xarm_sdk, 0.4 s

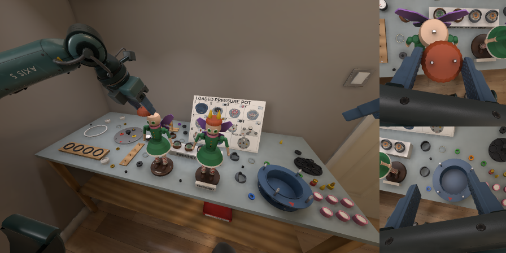R 438 -296 1162, 56 21 -80, 35 -94 0, 65. L 464 256 1105, 49 -14 -86, -28 -96 0, 54. Base. Camera 116 20 1285, 82 19 -54, 22 -97 0
right.set_servo_cartesian([438.3, -296.4, 1161.8, 179.9, -36.5, 20.3])
right.set_gripper_position(503)
left.set_servo_cartesian([463.9, 255.9, 1105.1, -180.0, -30.8, -16.2])
left.set_gripper_position(419)
base.move(0.0, 0.0, 0.0)

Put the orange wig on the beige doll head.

right.set_servo_cartesian([438.1, -296.2, 1162.0, 179.9, -36.5, 20.3])
left.set_servo_cartesian([498.3, 260.2, 1096.5, -180.2, -31.5, -17.1])
left.set_gripper_position(343)
base.move(0.0, -0.1, 0.0)
